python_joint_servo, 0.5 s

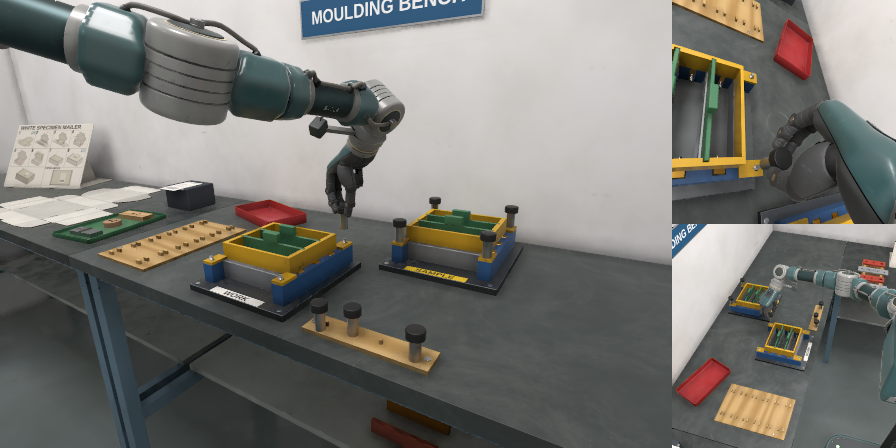R joints 59 50 -56 44 107 -72 -79, 616 -390 130, 0 0 -100, 49 87 0, 20, tips 15 28 124, 24 62 125, 6 63 125, -10 42 56, -22 42 51. Torso joints 790. Base. Camera -40 -820 347, 79 54 -30, 56 -83 -3
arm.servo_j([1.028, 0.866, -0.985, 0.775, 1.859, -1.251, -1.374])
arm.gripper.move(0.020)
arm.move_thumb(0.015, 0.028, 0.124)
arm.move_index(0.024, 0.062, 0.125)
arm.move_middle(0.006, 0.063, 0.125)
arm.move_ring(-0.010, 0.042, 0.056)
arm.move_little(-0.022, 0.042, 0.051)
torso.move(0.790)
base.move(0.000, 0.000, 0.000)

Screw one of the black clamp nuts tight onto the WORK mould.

arm.servo_j([1.018, 0.845, -0.980, 0.739, 1.857, -1.242, -1.402])
arm.gripper.move(0.005)
arm.move_thumb(0.016, 0.046, 0.118)
arm.move_index(0.023, 0.054, 0.122)
arm.move_middle(0.005, 0.053, 0.121)
arm.move_ring(-0.010, 0.041, 0.057)
